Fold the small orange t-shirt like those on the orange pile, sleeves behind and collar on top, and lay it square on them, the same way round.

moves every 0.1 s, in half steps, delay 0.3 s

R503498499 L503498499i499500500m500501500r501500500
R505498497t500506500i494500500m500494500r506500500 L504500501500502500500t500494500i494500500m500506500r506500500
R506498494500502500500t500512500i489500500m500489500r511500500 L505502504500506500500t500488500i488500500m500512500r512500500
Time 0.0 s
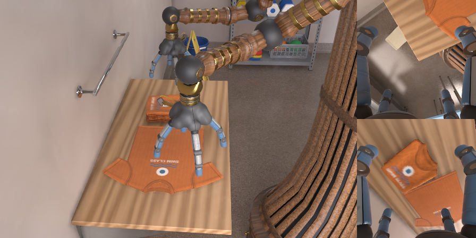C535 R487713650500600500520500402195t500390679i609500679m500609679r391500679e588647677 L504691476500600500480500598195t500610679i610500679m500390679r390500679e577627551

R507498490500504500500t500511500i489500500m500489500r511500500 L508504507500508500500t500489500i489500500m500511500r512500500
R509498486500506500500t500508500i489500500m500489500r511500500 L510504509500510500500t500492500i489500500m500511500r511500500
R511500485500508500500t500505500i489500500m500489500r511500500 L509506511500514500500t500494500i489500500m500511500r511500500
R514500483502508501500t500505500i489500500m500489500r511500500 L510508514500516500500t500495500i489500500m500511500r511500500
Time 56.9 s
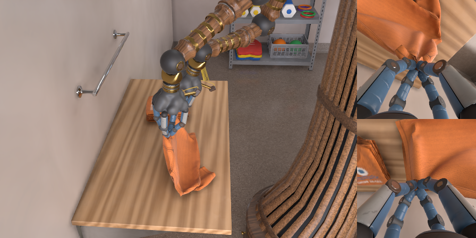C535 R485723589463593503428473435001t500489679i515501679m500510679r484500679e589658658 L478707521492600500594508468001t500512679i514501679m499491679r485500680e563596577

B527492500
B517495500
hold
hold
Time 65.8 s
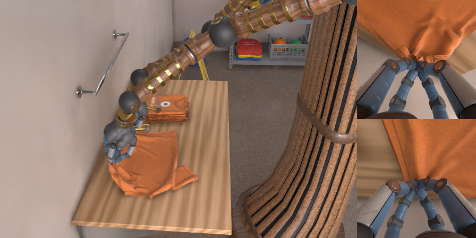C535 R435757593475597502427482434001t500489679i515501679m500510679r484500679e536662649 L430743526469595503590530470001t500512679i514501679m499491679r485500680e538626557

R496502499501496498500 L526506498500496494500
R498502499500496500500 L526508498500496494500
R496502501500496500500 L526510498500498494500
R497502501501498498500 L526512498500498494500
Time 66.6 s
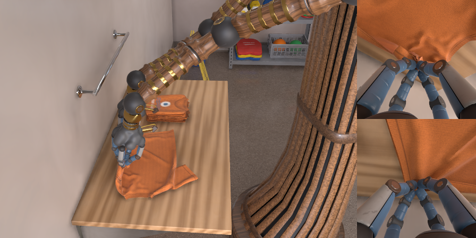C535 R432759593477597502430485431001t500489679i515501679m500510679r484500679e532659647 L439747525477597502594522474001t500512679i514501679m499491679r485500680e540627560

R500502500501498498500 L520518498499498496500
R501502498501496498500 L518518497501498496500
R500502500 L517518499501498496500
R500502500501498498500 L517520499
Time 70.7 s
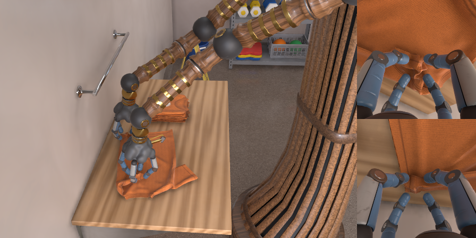C535 R430764593483598502433490427051t500465679i535500679m500535679r465500679e526655641 L449764525486599501597514479050t500535679i535500679m500465679r465500679e542635553

R504470499e491490508 L503468499
R503468499e491488510 L504466499
R503466499 L504468499
R503466499 L503468499
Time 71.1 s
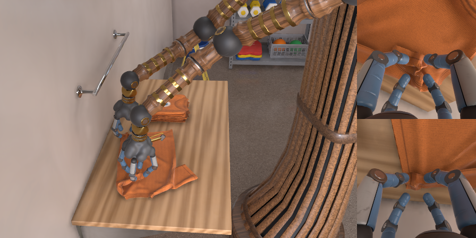C535 R430759594483598502433489427051t500465679i535500679m500535679r465500679e527655644 L449759525486599501597514479050t500535679i535500679m500465679r465500679e542633557

R503466499 L503468497
R509468499499500497500 L511466497499500497500
R521468500499498496500 L524466497499500496500
R530468503500498494500 L534468500500502494500e504482522
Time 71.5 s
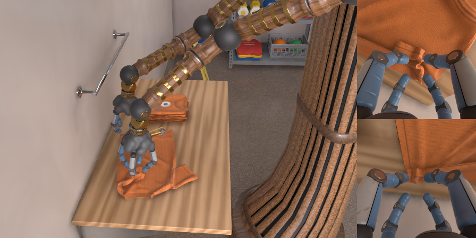C535 R430752593483598502433489427051t500465679i535500679m500535679r465500679e527655648 L450752525486599501597514479050t500535679i535500679m500465679r465500679e542629561

R535470503500498494500 L538470499500502494500e504482522
R535472501500498492500 L539472497500500494500e506486521
R534476500500498492500 L539476497498500493500e507490517
R534482500500498492500 L539484497498502493500
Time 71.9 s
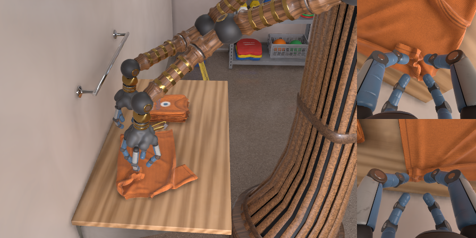C535 R436745594487599501434492426051t500465679i535500679m500535679r465500679e530656652 L457745526490599501597510478050t500535679i535500679m500465679r465500679e544625569

R535488501499498491500 L539488497500502494500
R537492503500498494500 L540492498500500494500
R537496503501498496500 L540496498499500496500
R539498502501498496500 L542498501
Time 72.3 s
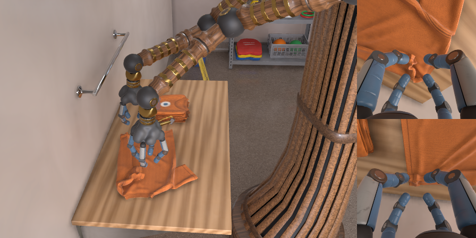C535 R443742595492600500434495425051t500465679i535500679m500535679r465500679e532657655 L465742525494600501597506478050t500535679i535500679m500465679r465500679e547623574

R539498502e513508512 L542498499e510498514
R539498504499500497500 L542500499501502498500
R541500502499500496500 L542500499499502496500
R541500502501498496500 L542500499
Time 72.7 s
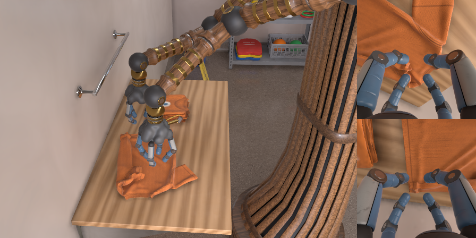C535 R450742596494600501435497424051t500465679i535500679m500535679r465500679e537660659 L472742525495600500597505477050t500535679i535500679m500465679r465500679e552623580

R541500504501498496500 L543500497
R541500504 L544502499501500498500
R543502503 L544502499e511498512
R543502503501498498500 L544502499499500497500
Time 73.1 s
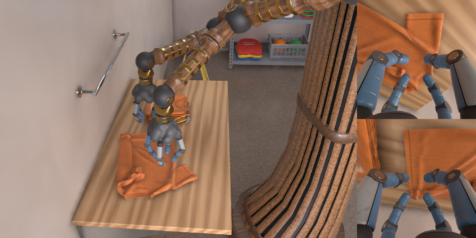C535 R459742597496600500436498423051t500465679i535500679m500535679r465500679e543664661 L481742525497600500597503477050t500535679i535500679m500465679r465500679e556624584

R542502505499498496500 L544502499499500497500
R541502504 L544504499
R541504502 L544504499501500496500
R539504504501498496500e518508508 L540504500
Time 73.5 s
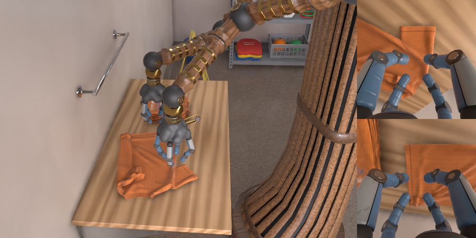C535 R467743598498600500436498423051t500465679i535500679m500535679r465500679e551668663 L491743526498600500597502476050t500535679i535500679m500465679r465500679e561624588

R534504504e512504508 L534502498
R526502504 L528502498
R520502502 L521502500501502498500
R512500502 L513502500
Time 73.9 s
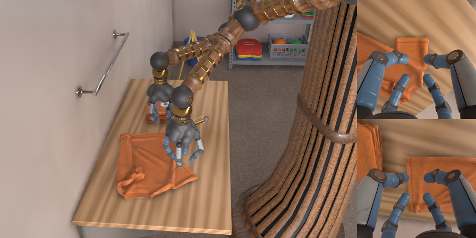C535 R475744599499600500437499422051t500465679i535500679m500535679r465500679e557671665 L499744526499600500597501476050t500535679i535500679m500465679r465500679e565625591

R507500498
hold
hold
hold
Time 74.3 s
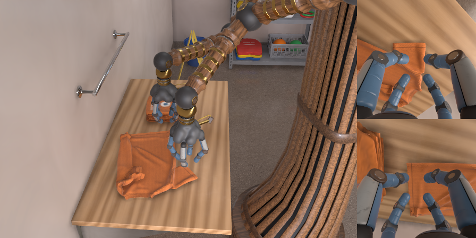C535 R478744600500600500437500422051t500465679i535500679m500535679r465500679e560672665 L502744526500600500597500476050t500535679i535500679m500465679r465500679e566625592

R507502498 L506502502
R511506497 L509506505e500500500
R516512497500502500500 L510512507500498500500e502500501
R518516497 L512518510e504504501
R520520498 L513522512e508510500
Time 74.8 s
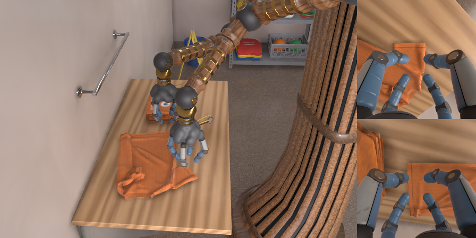C535 R479745599500600500437500422051t500465679i535500679m500535679r465500679e560672665 L502745527500600500597500476050t500535679i535500679m500465679r465500679e566625592

R520522498500502500500 L513524512500498500500e508508500
R520524498 L513526512
R518526497500502500500 L512526510
R515526498502502501500 L510526507499498502500
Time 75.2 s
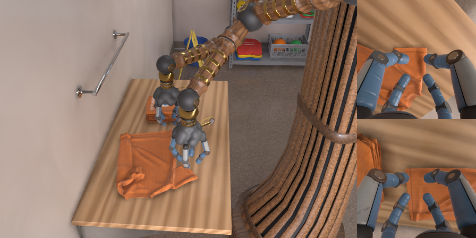C535 R482749599500600500436500423051t500465679i535500679m500535679r465500679e564674664 L504749529500600500597500477050t500535679i535500679m500465679r465500679e568626593

R513526500502502501500 L508526507
R511528497 L507526504
R508528496 L507528504
R507528498 L505530504
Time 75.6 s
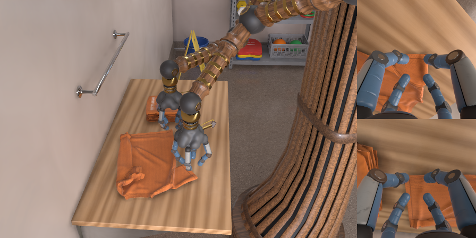C535 R485756599500600500435500424051t500465679i535500679m500535679r465500679e567676662 L506756532500600500598500478050t500535679i535500679m500465679r465500679e570629592

R506526500 L506528502
R506524500 L506526502
R504524499 L504524499e492510487
R503518499 L503518499
